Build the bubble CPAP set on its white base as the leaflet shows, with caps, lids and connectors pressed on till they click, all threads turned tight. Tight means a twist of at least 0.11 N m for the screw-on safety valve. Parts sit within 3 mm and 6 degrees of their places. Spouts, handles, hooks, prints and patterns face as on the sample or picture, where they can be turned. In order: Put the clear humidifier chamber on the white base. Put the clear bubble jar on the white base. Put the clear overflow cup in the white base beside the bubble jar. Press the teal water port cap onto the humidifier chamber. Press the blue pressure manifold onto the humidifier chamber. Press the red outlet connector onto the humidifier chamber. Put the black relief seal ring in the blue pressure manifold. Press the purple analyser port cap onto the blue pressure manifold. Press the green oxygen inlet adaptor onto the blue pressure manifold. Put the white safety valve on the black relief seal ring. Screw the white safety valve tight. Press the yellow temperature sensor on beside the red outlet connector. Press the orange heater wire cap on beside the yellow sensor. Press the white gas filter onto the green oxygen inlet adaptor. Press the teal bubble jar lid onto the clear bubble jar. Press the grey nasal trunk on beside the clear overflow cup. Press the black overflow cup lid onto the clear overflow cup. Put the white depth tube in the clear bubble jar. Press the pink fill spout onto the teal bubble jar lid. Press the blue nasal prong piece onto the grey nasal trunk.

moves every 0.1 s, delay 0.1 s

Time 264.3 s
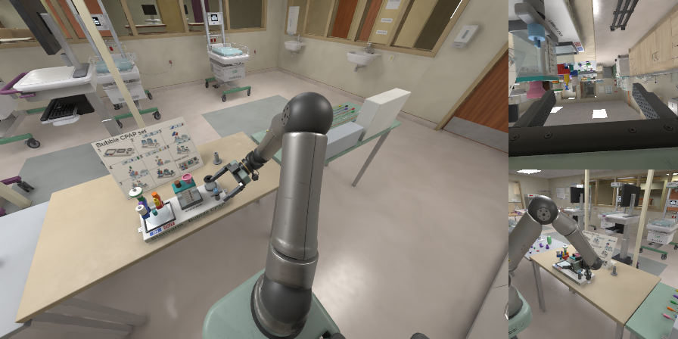C543 R463632360422539451553501415110e527541333

hold
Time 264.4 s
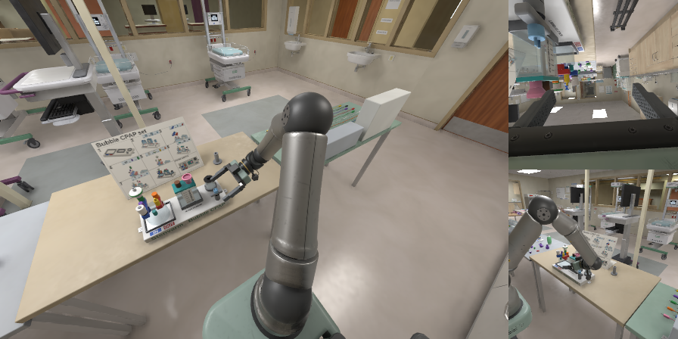C543 R463632360422539451553501415110e527541333

done
